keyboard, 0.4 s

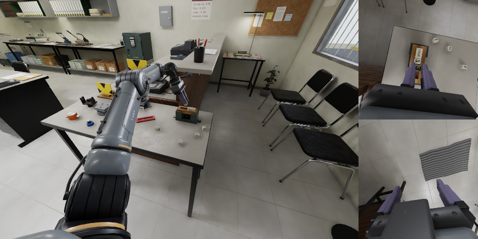R 284 687 25, -1 100 1, -39 1 -92, 94. L 39 400 719, 45 88 -14, -30 0 -95, 19. Base. Head 77 37. Camera 1394, 0 61 80, 100 0 0

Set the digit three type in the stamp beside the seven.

L> f9 w1 x19
